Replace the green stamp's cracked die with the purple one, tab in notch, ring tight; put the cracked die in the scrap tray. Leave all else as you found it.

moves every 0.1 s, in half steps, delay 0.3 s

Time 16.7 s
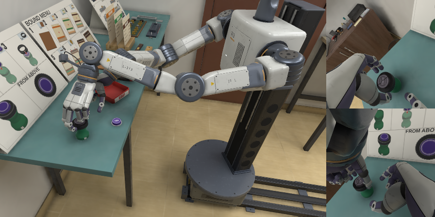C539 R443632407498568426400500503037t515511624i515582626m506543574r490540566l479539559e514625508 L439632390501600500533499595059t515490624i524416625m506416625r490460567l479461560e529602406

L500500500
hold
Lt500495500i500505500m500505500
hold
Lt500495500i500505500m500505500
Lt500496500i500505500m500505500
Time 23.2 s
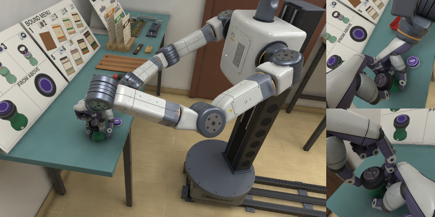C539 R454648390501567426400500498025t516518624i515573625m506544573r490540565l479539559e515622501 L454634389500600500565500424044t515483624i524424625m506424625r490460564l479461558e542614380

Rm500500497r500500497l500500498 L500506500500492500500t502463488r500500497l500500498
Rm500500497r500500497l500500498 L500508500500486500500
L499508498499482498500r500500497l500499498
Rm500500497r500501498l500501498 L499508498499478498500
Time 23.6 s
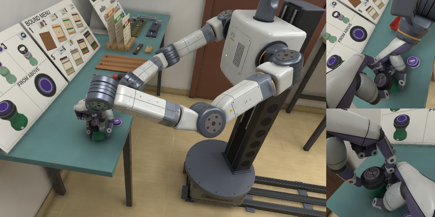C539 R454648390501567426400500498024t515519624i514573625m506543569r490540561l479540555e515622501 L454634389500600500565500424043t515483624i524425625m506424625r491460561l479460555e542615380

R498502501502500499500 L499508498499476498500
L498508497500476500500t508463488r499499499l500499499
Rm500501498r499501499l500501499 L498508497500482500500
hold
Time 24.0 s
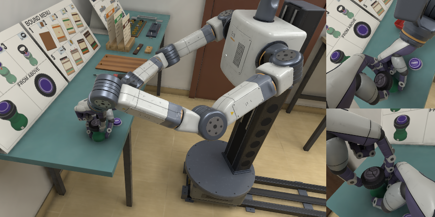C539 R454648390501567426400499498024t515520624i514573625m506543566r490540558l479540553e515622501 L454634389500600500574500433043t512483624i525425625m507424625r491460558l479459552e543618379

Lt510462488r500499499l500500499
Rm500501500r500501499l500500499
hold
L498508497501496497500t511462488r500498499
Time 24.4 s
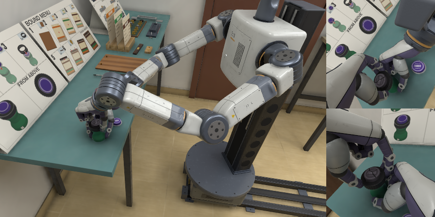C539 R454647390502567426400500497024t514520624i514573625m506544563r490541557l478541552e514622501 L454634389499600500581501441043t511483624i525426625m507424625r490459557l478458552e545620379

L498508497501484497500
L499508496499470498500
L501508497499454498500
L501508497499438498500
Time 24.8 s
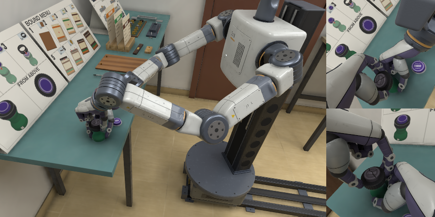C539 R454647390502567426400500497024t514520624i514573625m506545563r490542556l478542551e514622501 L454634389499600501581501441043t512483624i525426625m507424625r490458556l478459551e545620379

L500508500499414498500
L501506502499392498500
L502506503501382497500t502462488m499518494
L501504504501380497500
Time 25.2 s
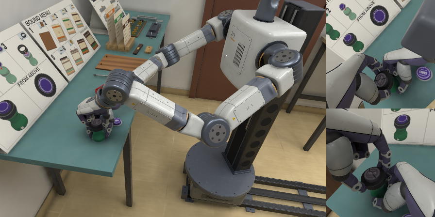C539 R454647390502567426400500497025t514520624i514573625m506545563r490542556l478542551e514622501 L454634389500600500595500468043t518483624i525425626m506425625r490457556l478459551e547625379

L501502504499380498500e463480549
L498502504499380498500
L498502504499380498500e447448568
L498500504499382498500t501462488
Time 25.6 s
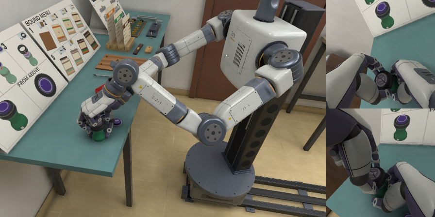C539 R454647390502568426400500497025t515519624i514573625m506545563r490542556l478542551e514622501 L454634389500600501590500544043t519483624i524425626m505425625r490457556l478459551e546628385

L498500504499396498500
L497500502500414500500e457434587
L497500502502424499500
L499502506501452497500
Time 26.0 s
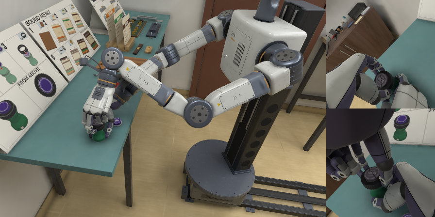C539 R454647390502568426400500497025t515519624i514573625m506545563r490542556l478542551e514622501 L454633389499600500526500597043t518483624i524425626m505425625r490457556l478459551e536619398

L501502504499480498500
hold
hold
hold
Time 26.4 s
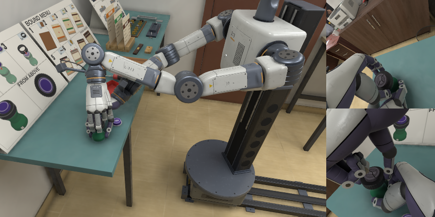C539 R454647390502568426400500498025t515519624i514573625m506545563r490542556l478542551e514622501 L454633389500600500475500597043t516483624i524425626m505425625r490457556l478459551e528605412

L498500501t501479495i499511498m501511497
L500500500t500498500i500501500m500501500
L501500497t500502500i500498500m500498500
L501500497502502499500t500504500i500496500m499496500
L501500497500504500500t500508500i499491500m500491500r500501502l500501501e501510502
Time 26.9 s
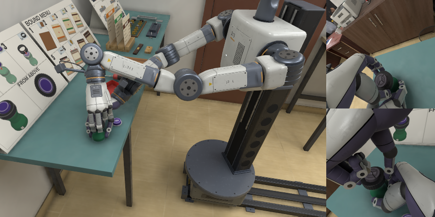C539 R454647390501568426400500498025t515519624i514573625m506545563r490542556l478542551e514622501 L454633389500600500473500596044t516483624i524424626m505424625r490457556l478459551e528604412

L499500496500512500500t499508500i499491500m501491500r500502504l500501504e504522499
L499500496501538502500t499504500i500496500m501496500r500501503l501502504e515554473
L498502497501566502500t499500500r500501506l501501505
L500504500500586500500t500498500l500500502
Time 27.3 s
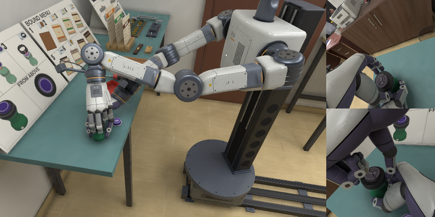C539 R454647390501568426400500498025t515519624i514573625m506545563r490542556l478542551e514622501 L454633389500600500476500597057t516490624i524417626m505417626r490458557l478459551e528605412

L500502500500602500500i500501500l500500502e544574434
L500500500500614500500t500499500r500500502l500500502
L499500498500622500500r500500502e552538406
L499500498502624499500l500500502
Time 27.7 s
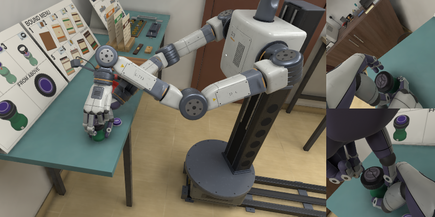C539 R454647390501568426400500498025t515520624i514573625m506545563r490542556l478542551e514622501 L454633389500600500525500597061t515491624i524415626m506415625r490459563l478460556e534619404

L500500500503624501500r500500502
R501502497 L499500503503624501500r500501501
L497498499503626501500l501500501
L497498499503624501500
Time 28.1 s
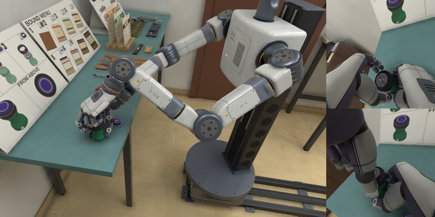C539 R454647390501568426400499498025t515519624i514573625m506545563r490542556l478542551e514622501 L454634389501600499590499544060t515491624i524416626m506415625r490459565l478460559e544627387

L497498499504620502500
L499498498504612502500
L498498501504572502500
L498498501
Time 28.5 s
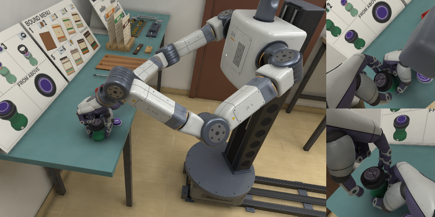C539 R454647390501568426400500498025t515519624i514573625m506545563r490542556l478542551e514622501 L454634389501600499591499458060t515491624i524416626m506415625r490460566l479461560e547624379

L500500500500504500500
hold
Li500499499
Lt500488500i500511500m500512500
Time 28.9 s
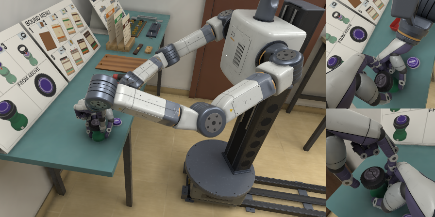C539 R454647390501568426400499498025t515519624i514573625m506545563r490542556l478542551e514622501 L454633389500600500565500424060t515491624i524417626m506415625r490460566l479461560e542614379

L499502498500498500500i500512500
L499502498500494500500t500489500i500512500m500512500
L499500498500488500500t500499499i500501499m500501499
L499502498499462498500t501493499i499502499m500502499r500500499l500500499
L499502498499422498500t502487498i499503499m500504498r500500497l500500497
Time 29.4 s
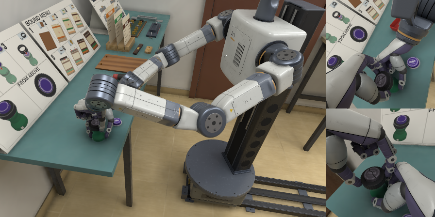C539 R454647390501568426400500498025t515519624i514573625m506545563r490542556l478542551e514622501 L454633389500600500566500425046t515485625i524424626m506423626r490460566l479461560e542614379

L499500498500390500500t502486498i499505499m500505498
L501500497500378500500t501486498i499507499m500507498r500500497
L499500498500378500500i499508499r500500497l501499498
L498500501500378500500l501499498
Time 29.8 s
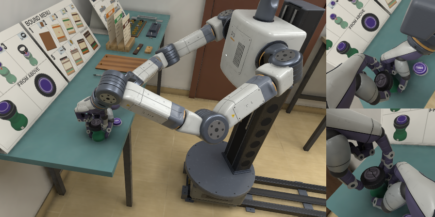C539 R454647390501568426400500498025t515519624i514573625m506545563r490542556l478542551e514622501 L454633389501600500589499455046t515484624i524424625m506423625r490460564l479460558e545620378

L497500499500376500500r500500497l500499498
L499500498499376498500
L499500498499376498500r500500497l500500498
Rt502536488r500501500 L500500500499376498500
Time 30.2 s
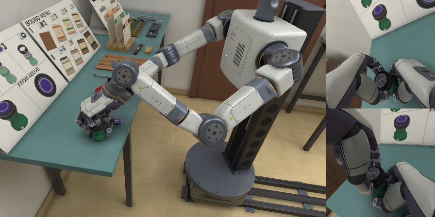C539 R454647390502568426400500498025t515519624i514573625m506545563r490542556l478542551e514621501 L454633389500600501592500540045t515484624i524424625m506424625r491460561l479460555e547627382

L500500500499386498500r500499498l500499498
L500498500499402498500
L501498497501416497500e459420579
L502500499499436498500r499499499l500500499
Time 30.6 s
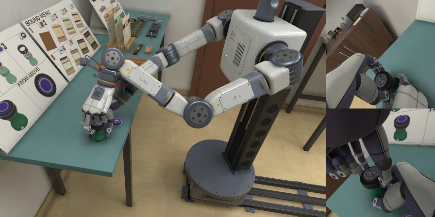C539 R454647390502568426400500498025t515519624i514573625m506545563r490543556l478542551e514621501 L454633388499600501528499596045t515484624i524424625m506424625r491460558l479459553e537622397

L502500506499466498500
hold
Lt502486498r500498499
hold
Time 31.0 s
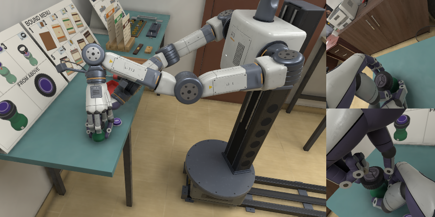C539 R454647390502568426400500497025t514519624i514573625m506545563r490543556l478541551e514622500 L454633388500600500475500597045t515484624i524424625m506424625r490459557l478458552e529607411

L500500500t501489499i499505499m500505499
Lt500496500i500502500m500502500r500501500
Lt500501500i500499500m500499500
L501500497500504500500t500503500i500497500m500497500
L501500497500508500500t500505500i500495500m500495500
L501500497500534500500t500506500i500493500m500494500r500501504l501502502
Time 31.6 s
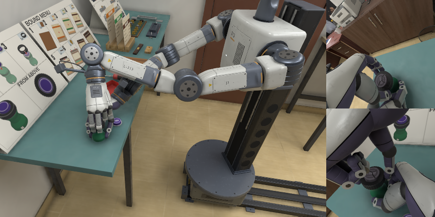C539 R454647390502568426400500497025t514519624i514573625m506545563r490543556l478541551e514622501 L454633389500600500473500596046t515485624i524424625m506424625r490457556l478458551e528605412

L499500498500564500500i500495500l501502505e528572449
L500504500500584500500t500501500r500501507l500500504
L500502500502602499500l500501503
L498502501502614499500r500500504l500500502e549562423
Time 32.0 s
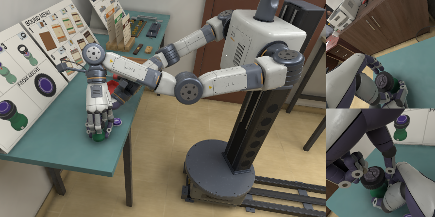C539 R454647390502568426400500498025t514519624i514573625m506545563r490543556l478541551e514622501 L454633388500600500484500599056t515490625i524419625m506419625r490459557l478459552e530609411

L497500499500622500500r500500502e555540402
L500500500501624502500r500500502l500500502
L500500500501626502500
L498500501503624501500l500500502
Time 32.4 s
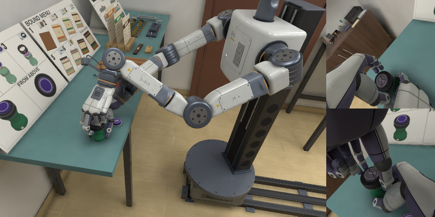C539 R454647390502568426400500498025t514520624i514573625m506545563r490543556l478541551e514622501 L454633388501600500551499586059t515491624i524416625m506416625r490460564l478461556e539624396

L497498499503624501500
L499496498503624501500l501500501
L499498498504622502500
L497498499504614502500
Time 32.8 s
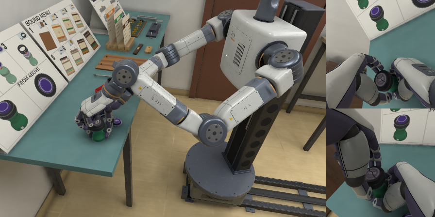C539 R454647390502568426400500498025t514520624i514573625m506545563r490543556l478541551e514622501 L454634389501600499599499514059t515491624i524416625m506416625r490460566l478461559e547627381

L496498501503576501500
L498498501501532502500
hold
hold
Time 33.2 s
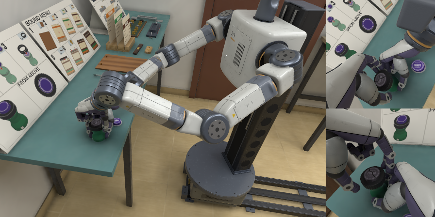C539 R454647390502568426400500498025t514519624i514573625m506545563r490543556l478541551e514622501 L454633389500600500575500434059t515491624i524416625m506416625r490460566l479461559e544617378

hold
hold
hold
L499502498i500499500
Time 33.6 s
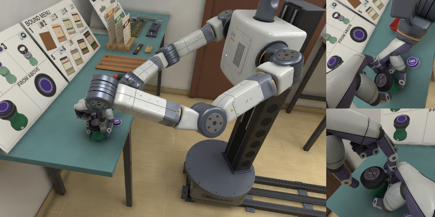C539 R454647390502568426400500498025t514519624i514573625m506545563r490543556l478541551e514622501 L454633389500600500565500424059t515491624i524416625m506416625r490460566l479461559e542614379

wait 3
L498502501499498498500t500489500i500510500m500511500
L497502502499496498500t500488500i500512500m500512500
L498500501500492500500t500489500i500512500m500512500
L500500500500480500500t500499500i500500499m500500499
L499502498500442500500t501492499i499500500m500501499r500500499l500500499
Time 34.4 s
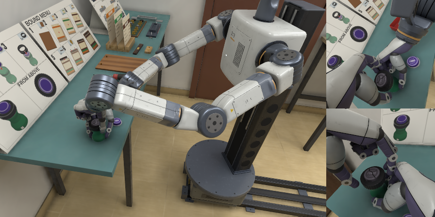C539 R454647390502568426400500498025t514519624i514573625m506545563r490543556l478541551e514622501 L454633389500600500565500424056t515489625i524418626m506419625r490460566l479461559e542614379

L499502498500404500500t502487498i499503499m500503498r500500497l500500497
L499500498500382500500t502486498i499505500m500505499
L499500498500376500500t501486498i499508499m500508499r500500497l501500497
L497500499500376500500m500508498r500500497l501499498
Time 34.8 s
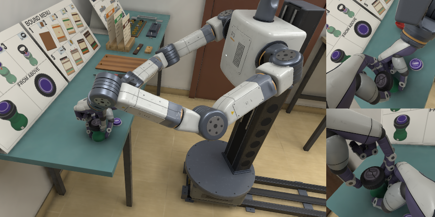C539 R454647390502568426400500498025t514519624i514573625m506545563r490543556l478541551e514622501 L454633389501600500579499438047t515486625i524423625m506424625r490460566l479461559e544618378

L498500501500378500500l501499498
L497500499500376500500m500507498r500500497l500500498
L499500498500378500500
L499500498499378498500r500499497l500500498
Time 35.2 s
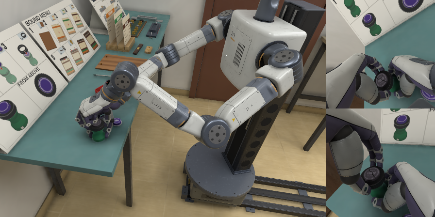C539 R454647390502568426400500498025t514520624i514573625m506545563r490543556l478541551e514622501 L454633388501600500598499519045t515484625i524423626m506424626r490460562l479460556e547626380

L500500500499380498500
L500500500498394497500
L499498498499408498500r499499498l500499498e455424579
L499500498499420498500
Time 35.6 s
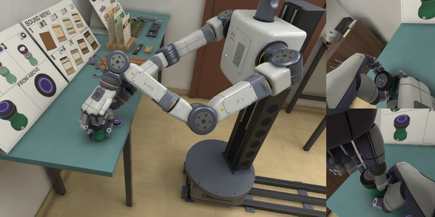C539 R454647390502568426400500498025t514520624i514573625m506545563r490543556l478541551e514622501 L454633388499600501548499588045t515485625i524424626m506425625r491460559l479460553e539623394

L502500503499448498500e473434550
Lt504486498r500498499
hold
hold
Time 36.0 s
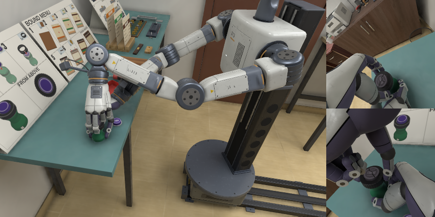C539 R454647390502568426400500498025t515520624i514573625m506545563r490543556l478541551e514621500 L454633388499600501482499598045t514485624i524424626m506425625r490459556l479459551e529608409

hold
hold
hold
L500498500
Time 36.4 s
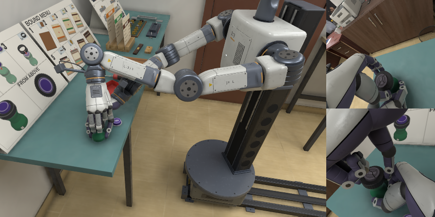C539 R454647390502568426400500498025t515520624i514573625m506545563r490543556l478541551e514621501 L454633388500600500473500596045t516485625i524424626m506425625r490457556l478459551e528604412

hold
Lt501485498l500499500
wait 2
Lt500492499i500504499m500503499
Lt500499500i500501500m500501500
L500498500500502500500t500502500i500498500m500498500l500501500
L499498498500510500500t500504500i500496500m500496500
L499500498500536500500t500506500i500492500m500492500r500501502l500501501
L499502498500564500500i500494500r500502504l501503503
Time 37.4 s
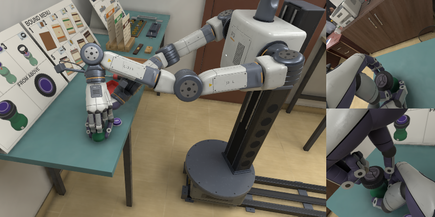C539 R454647390502568426400500498025t515520624i514573625m506545563r490543556l478541551e514621501 L454633388500600500474500596046t515485625i524423625m506424625r490457556l478458551e528604412

L502504499500582500500t500502500r500503505l501502505e537582444
L500502500500600500500r500501506l501501503
L498502501500616500500r500501504l501500502
L498500501500624500500l500499503
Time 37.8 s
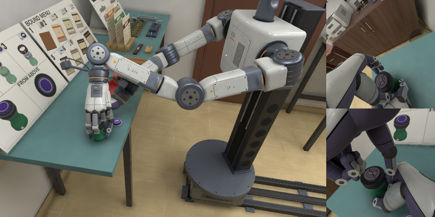C539 R454647390502568426400500498025t515519624i514573625m506545563r490543556l478541551e514622501 L454633388500600500498500600059t515491625i524416626m506417625r490458557l478460552e531613408

L500500500500622500500r500500502
L500500500503622501500r500500502l500500503
L499500498503624501500r500500502
L499498498503624501500r500500502
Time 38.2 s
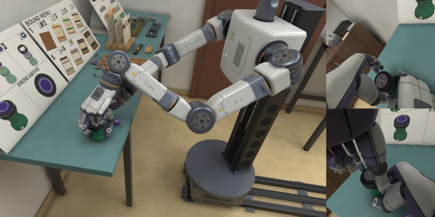C539 R454647390502568426400500498025t515520624i514573625m506545563r490543556l478541551e514621501 L454633389501600500569500572060t515491625i524416626m506416625r490460563l479461556e541627394

L497498499503624501500
L497498499503626501500l500500501
L498498501504618502500
L500498500504574502500
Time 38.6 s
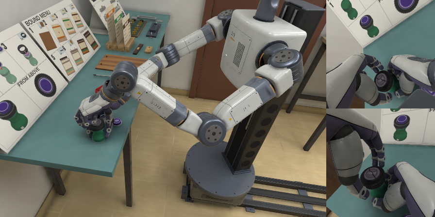C539 R454647390502568426400500498025t515520624i514573625m506545563r490543556l478541551e514621501 L454633389501600499600499492060t515491625i524416626m506416625r490460565l478461559e547627383

L500498500503530501500
L500500500
hold
Li500501500
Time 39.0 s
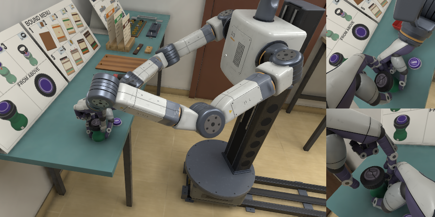C539 R454647390502568426400500498025t515519624i514573625m506545563r490543556l478541551e514621501 L454633389500600500567500426060t515491625i524416626m506416625r490460566l478461560e541615381

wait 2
L497502499
hold
Li500499500
L500502500
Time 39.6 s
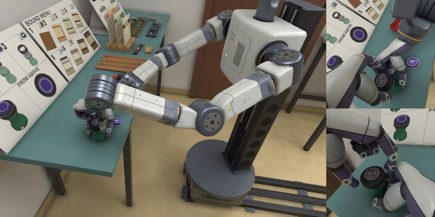C539 R454647390502568426400500498025t515520624i514573625m506545563r490543556l478541551e514621501 L454633389500600501565500424059t515491625i523417626m506416625r490460566l478461560e541614381

Li501499499
hold
L500500500500498500500t500489500i500511500m500512500
L498500501500496500500i500513501
L498500501500494500500t500489500i500512501m500512500
L500500500500490500500t500499499i500500499m500500499
L502502499499464498500t501492499i499500499m500500499r500500498l501500499
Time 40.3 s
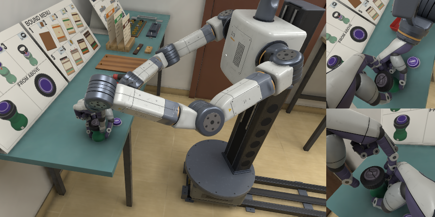C539 R454647390502567426400500498025t515519624i514573625m506545563r490543556l478541551e514621501 L454633389500600501565500424055t515489625i524419625m506418626r490460566l478461560e541614381

L501502497499420498500t502487498i499503499m500503498r500500497l501500497
L499502498500390500500t502487498i499506499m500505498
L499500498500380500500t501486498i499508499m500508498r500500497l501500497
L498500501500378500500r500500497l501500497
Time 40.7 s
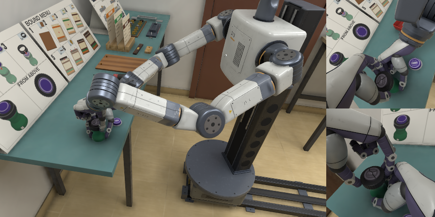C539 R454647390502568426400500498025t515519624i514573625m506545563r490543556l478541551e514621501 L454633389501600500574500433047t515486624i524423625m506424625r490460566l478461560e542617381

L498500501500378500500i499508499
L498500501499378498500m500507499r500500497l500500498
L497500499499378498500t502487498l500500498e460472549
L498500501499376498500r500499497l500500498
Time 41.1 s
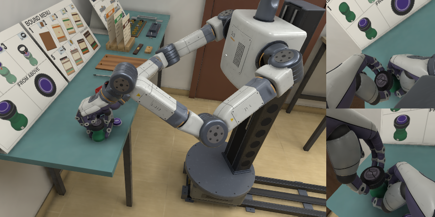C539 R454647390502568426400500498025t515520624i514573625m506545563r490543556l478541551e514621501 L454633389500600501600500509045t515484624i524424625m506424625r490460562l479461556e547628383

L499500498499374498500
L500500500499386498500l500499499
L500500500499404498500m500506499r499499498l500499499
L500500500499416498500e457418572
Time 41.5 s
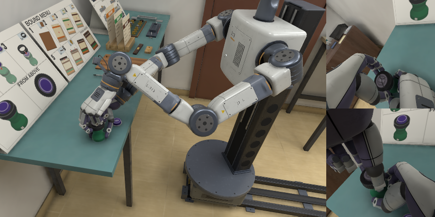C539 R454647390502568426400500498025t515520624i514573625m506545563r490543556l478541551e514621501 L454633388500600501557499582045t515485624i524424625m506425625r491460559l479461553e540624393

Rt501536487 L500500500501434497500
L501500504501464497500i499506499r500498499l500499499
Lt503485498
hold
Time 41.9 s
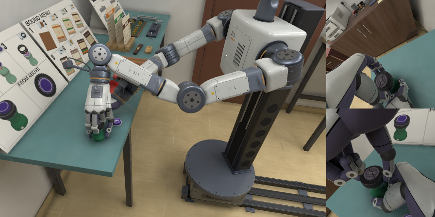C539 R454647390502568426400500498025t515520624i514573625m506545563r490543556l478541551e514621501 L454633388499600500496500600045t514485624i524425625m506425625r490459557l479460552e530610408

L500500500
Lt502488499i500505499m500505499
Lt501496500i500502500m500502500
L499500498500502500500t500501500i500499500m500499500
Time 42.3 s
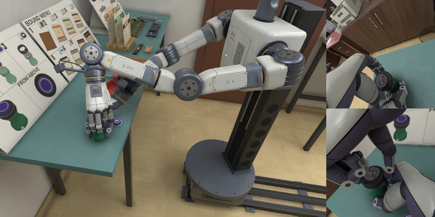C539 R454647390502568426400500498025t514520624i514573625m506545563r490543556l478541551e514621501 L454633388500600500473500596045t515485624i524424625m506425625r490457556l478459551e528604412

L499500498500504500500t500503500i500497500m500497500
L500502500500508500500t500505500i500495500m500495500
L499502498500532500500t500506500i500493500m500492500r500501502l501502502
L499502498500562500500t500503500i500495500r500502506l500502505e527572450
L499502498500582500500m500497500r500502504l500501504
